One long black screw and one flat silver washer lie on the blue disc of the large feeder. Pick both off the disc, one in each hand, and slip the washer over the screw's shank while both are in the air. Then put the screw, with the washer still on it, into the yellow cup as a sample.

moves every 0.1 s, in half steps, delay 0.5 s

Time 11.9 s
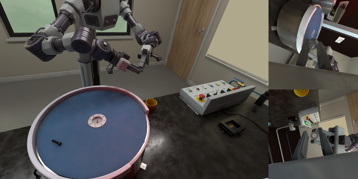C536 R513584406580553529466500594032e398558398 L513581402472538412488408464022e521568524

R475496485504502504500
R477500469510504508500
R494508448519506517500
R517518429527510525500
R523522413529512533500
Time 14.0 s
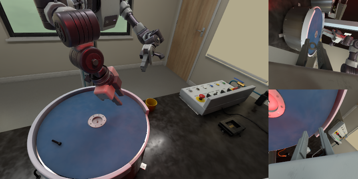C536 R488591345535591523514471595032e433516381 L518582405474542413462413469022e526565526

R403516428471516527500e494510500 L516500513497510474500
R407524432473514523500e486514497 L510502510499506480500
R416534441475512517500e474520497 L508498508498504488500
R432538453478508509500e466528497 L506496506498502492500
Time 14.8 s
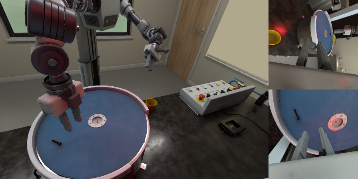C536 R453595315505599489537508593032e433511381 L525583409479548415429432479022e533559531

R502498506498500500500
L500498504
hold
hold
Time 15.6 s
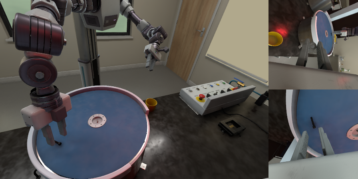C536 R446601309503598481539516591032e427515380 L526583409479548415428433480022e533559531

R494528506
R496524506
R498516506
hold
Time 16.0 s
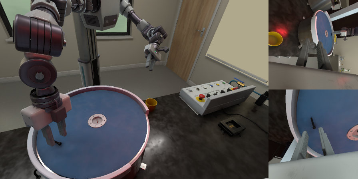C536 R446603310503598481539516591027e428516381 L526583409479548415428433480022e533559531

R498500508
hold
hold
hold
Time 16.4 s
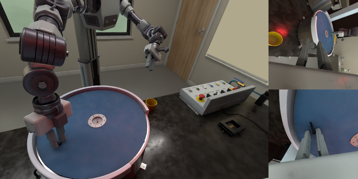C536 R446608309503598481538516591018e429519381 L526583409479548415428433480022e533559531

R496504508504500502496
R496504508508500504500
R498504508508500504500
R502500506504500504500
hold
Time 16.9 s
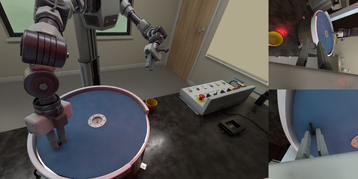C536 R445609310503598481538516591018e429519381 L526583409479548415428433480022e533559531

R498498508500500502500
Re514514505
R498498508500500500500
hold
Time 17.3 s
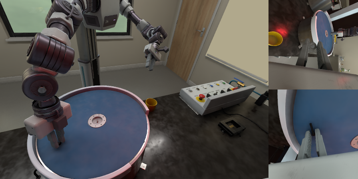C536 R445610310501599486538512592013e440525382 L526583409479548415428433480022e533559531

R500498506
L498498502
hold
R498498508
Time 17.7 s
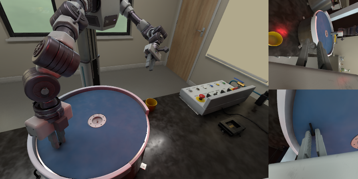C536 R445610310500599487538512592013e442526383 L525583409479548415428433480022e533559531

hold
hold
R498500508
R498504508
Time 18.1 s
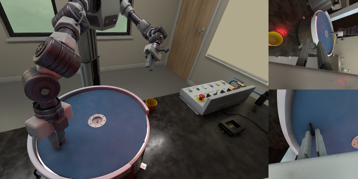C536 R445610310500599487538512592013e443526383 L526583409479548415428433480022e533559531

hold
hold
hold
R498502506500500500487
hold
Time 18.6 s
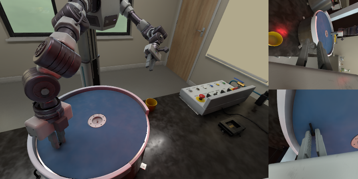C536 R445610310500599487538512592013e442526383 L526583409479548415428433480022e533559531

R498502506
hold
hold
hold
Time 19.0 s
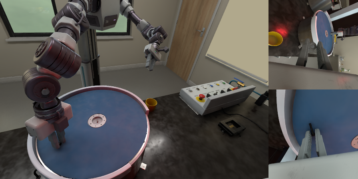C536 R445610310500599487538512592013e442527383 L526583409479548415428433480022e533559531

hold
hold
hold
hold
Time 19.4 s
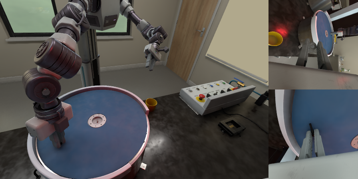C536 R446610310501599487538512592008e443527383 L526583409479548415428433480022e533559531

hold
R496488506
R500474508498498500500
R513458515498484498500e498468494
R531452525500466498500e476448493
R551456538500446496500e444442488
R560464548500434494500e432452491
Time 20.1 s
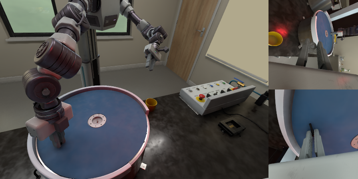C536 R446610310500599487538512592008e443526383 L526583409479548415428433480022e533559531

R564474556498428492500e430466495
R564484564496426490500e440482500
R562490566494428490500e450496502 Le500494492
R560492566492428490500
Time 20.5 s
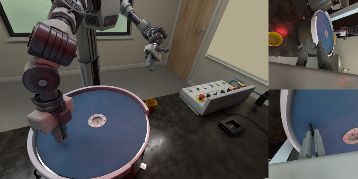C536 R452602313505599487518512598009e436517381 L526583409479548415428433480022e533559531

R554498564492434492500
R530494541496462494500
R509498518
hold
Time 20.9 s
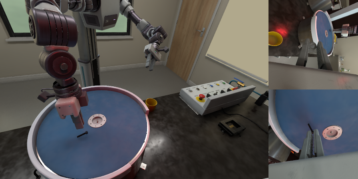C536 R464598323516598489469515594000e421511381 L526583409479548415428433480022e533558531

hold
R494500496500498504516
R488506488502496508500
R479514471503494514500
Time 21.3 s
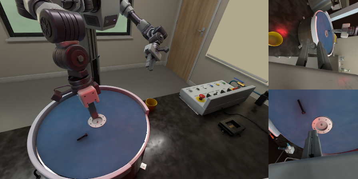C536 R472598331523597492444520580000e416512381 L526583409479548415428433480022e533559531

R472524459505494518500
R470532457505494520500e652530512
R473534461501494518500e649558524
R485526475498494512500e605564524
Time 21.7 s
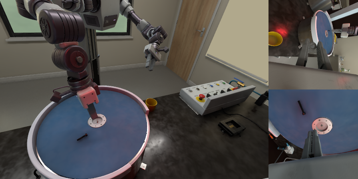C536 R471598330521598493442518579006e419512381 L525583409479548415428433480022e533559531

R494524494e549550516
R496522506
R494516508
R496508508
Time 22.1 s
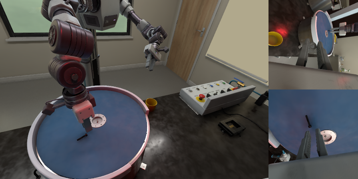C536 R465605320508600497437507578016e444517382 L526583409479548415428433480022e533559531

R498504506500500500500 L500498502
hold
hold
hold
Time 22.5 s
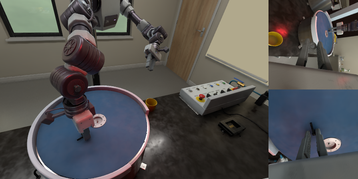C536 R465610319507600496436507576015e450523384 L525583409479548415428433480022e533559532

R498504506500500500484
hold
hold
hold
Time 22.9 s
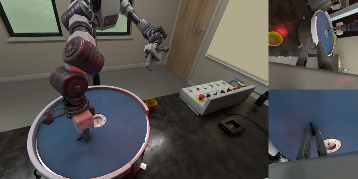C536 R465610319506600497436507576016e450524384 L526583409479548415428433480022e533559531

hold
R496502506
hold
hold
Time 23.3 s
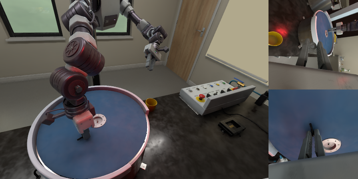C536 R465610319506600497436506576009e450524385 L526583409479548415428433480022e533559531

hold
hold
R496498506
R496486506
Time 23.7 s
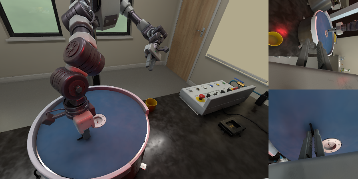C536 R465610319506600497436506576008e450524384 L526583409479548415428433480022e533559531

R504470510498494498500
R525452519498478494500
R545446536498460490500
R562454554497444486500
R570468567493434482500
R569478577491428480500
R565486585489428478500
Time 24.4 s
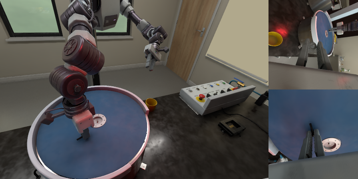C536 R466607319507600496434508574008e449520384 L526583409479548415428433480022e533559531

R563492588489430480500
R561496590485432479500
R559498592483434479500e460500502
R554500596481432477500
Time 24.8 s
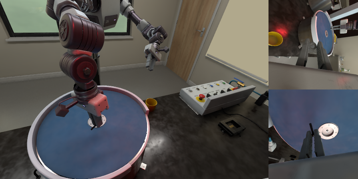C536 R479599328518598498411517542008e432511381 L526583409479548415428433480022e533559532

R550500596479434477500
R548502596477434477500
R548502596475436477500
R546504596471436477500
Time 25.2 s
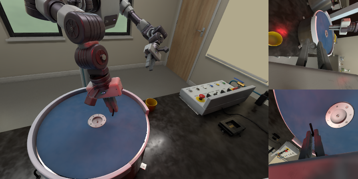C536 R491597345532595500405532494008e420511381 L526583409479548415428433480022e533559531

R544504596469438477500
R540502598467440475500
R538502600465440475500
R534502601463442475500
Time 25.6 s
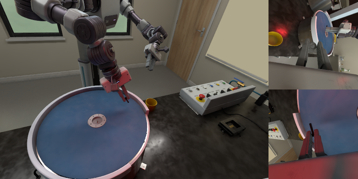C536 R502597363546589503425540448008e414513381 L525583409479548415428433480022e533559531

R532502603461444474500
R528500599459448474500e520508497
R522500593461452476500
R517498581465458479500 L498502502
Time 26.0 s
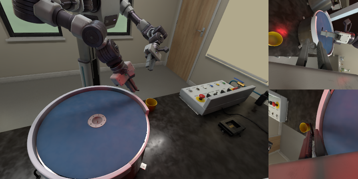C536 R511597381558581505461533414008e412515382 L526583409479548415428433480022e533559531

R508498560475470485500 L496510496
R503498538484482489500 L492518492
R501498518 L486520491
L486516495
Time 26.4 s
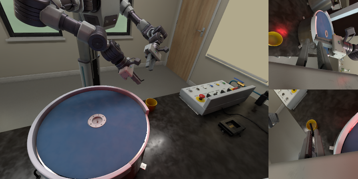C536 R518597400569572508501510400008e415516381 L526583409479548415428433480022e533559531

L492508500
hold
hold
L498498504
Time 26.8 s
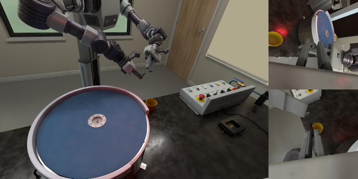C536 R520597411574566510519493402008e416518381 L525586408479548415428433480022e532560530

hold
hold
R498498504
R496496506 L498498502
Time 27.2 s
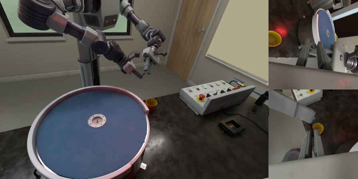C536 R520597411574566510520493402008e416518381 L524588407479548415428433480022e531561530

hold
hold
hold
R500498502 L494498508
L490500512
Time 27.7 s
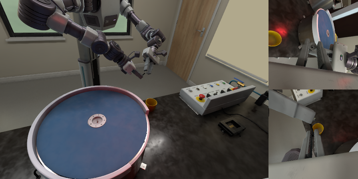C536 R520597411574566510520493402008e416518381 L524588407479548415428433480022e531561530

L488504510
L488508504
L484512499
L482514497
L488510500
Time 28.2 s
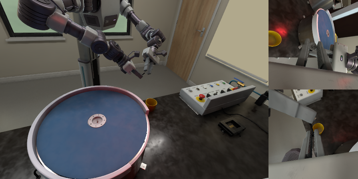C536 R520597411574566510519493402008e416518381 L523588407479548415428433480022e531562530

hold
hold
hold
hold
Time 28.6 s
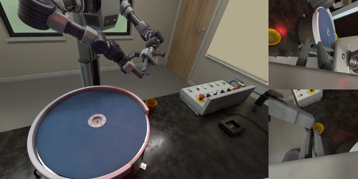C536 R520597411574566510519493402008e416518381 L520590407479548415428433480022e529563530

hold
L498498502500500500511
hold
hold
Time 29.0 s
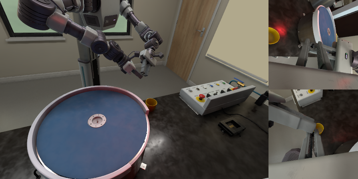C536 R520597411574566510519493402008e416518381 L520591407479548415428433480022e529564530

hold
hold
hold
hold
L500494508
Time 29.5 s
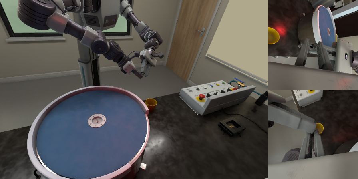C536 R520597411574566510519493402008e416518381 L519591407479548415428433480033e529564530

R500498502 L502492512
R510498500500500502500 L505486522
R526496497498498504500 L509480530
R552496490496498508500 L514474541500500498500
R575500485493496514500 L518472551500500494500
R591508483491494522500e626478503 L522478557502496488500
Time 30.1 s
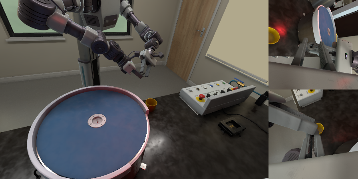C536 R520597411574566510519493402008e416518381 L520591408479548415428433480034e529564531

R593522484491494530500e648472514 L524484559505494482500
R574548491491494534500e649484528 L522490557507492476500
R546574498491496538500e641496537 L518492553507492474500
R514586505490494540500e622512543 L518496551507490474500
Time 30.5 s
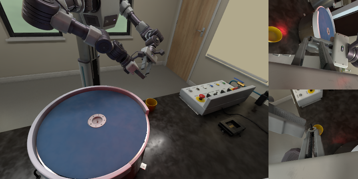C536 R527597409572569510521492403008e427517381 L522587414480548415428434480034e533563537

R492586508490494540500 L518498549507490474500
R478584509492494540500 L518498549507492474500
R474580509492494540500 L518498545507492476500
R472574509493494538500 L517498539507492480500
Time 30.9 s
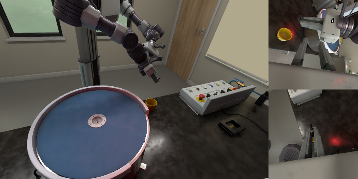C536 R544604406555583509527492404008e455514385 L527584425491553416421445474034e537562546

R476566509495496532500 L513498531505494486500
R478552507495498524500 L509498522504496490500
R486532505497498516500 L503498514502498494500
R490514504
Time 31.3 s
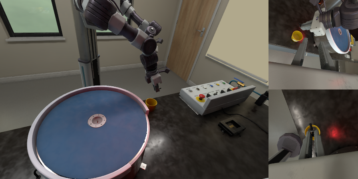C536 R543622407530595506533496406008e473518394 L531584434506557418414461466034e539561552

L498498506500500498500
L498498504
hold
hold
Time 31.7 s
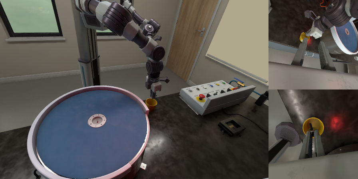C536 R539635409510599504536500407008e484524402 L534584440515559421412471462034e540560554

R500510502
R500522502
R498534502
R500540500
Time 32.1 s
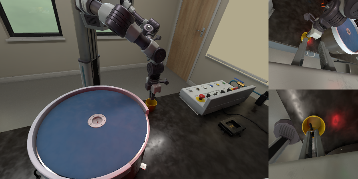C536 R538636409508600503537500407008e484524403 L534584440516559421412472462034e540560554

R498546502
R500544502
R500542502
R498540502
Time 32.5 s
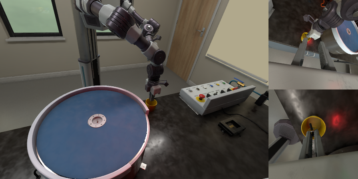C536 R538640408508600504537500407008e485527404 L534584440516559421412472462034e540560554

R498532502
R498524502
R498518502
R498514502
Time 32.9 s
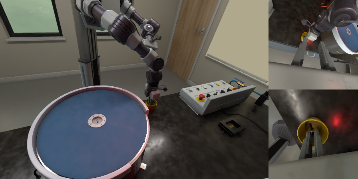C536 R539650408508600504537500407008e487535408 L534584440516559421412472462034e540560554

hold
hold
hold
R498498502500500500510
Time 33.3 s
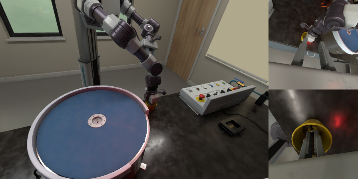C536 R539656408508600504537500407008e488540411 L534584440516559421412472462034e540560554

R498498502500500500507
hold
hold
hold
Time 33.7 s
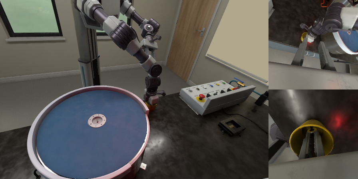C536 R538657408508600503537500407008e488541411 L534584440516559421412472462034e540560554

hold
hold
hold
R498492504
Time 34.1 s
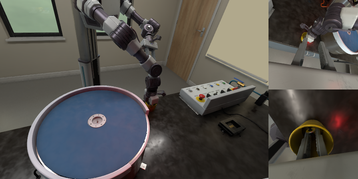C536 R539657408508600504537500407015e488541411 L534584440516559421412472462034e540560554

R496482504
R496462502e495480486
R496438500e491462476
R496414502500502498500e481444463
R492402506500504494500
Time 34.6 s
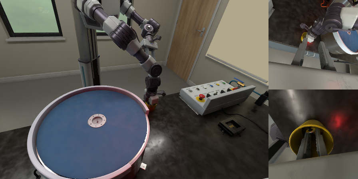C536 R538657408508600504537500407015e488541411 L534584440516559421412472462034e540560554

R488406510503508484500
R485424513505514472500
R485440517505518464500
R485444519507520462500
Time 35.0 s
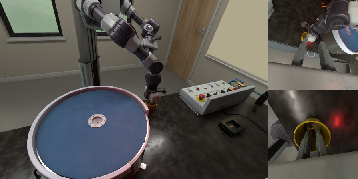C536 R538648408509600503537500407015e485533405 L534584440516559421412472462034e540560554

R487446520507520462500
R487448518507520464500
R489456516505516470500
R492468512505510480500
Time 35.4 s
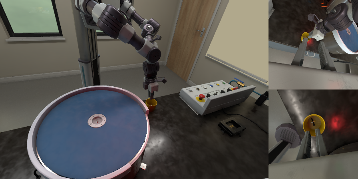C536 R536631410522597504530497405015e469524392 L534584440515559421412472462034e540560554

R496482508502506488500
R498492504
hold
hold
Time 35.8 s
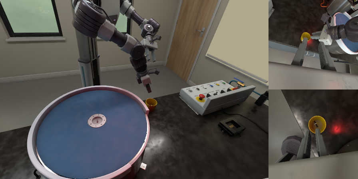C536 R533620413549587503514495401015e452523385 L534584440516559421412472462034e540560554

hold
hold
hold
hold
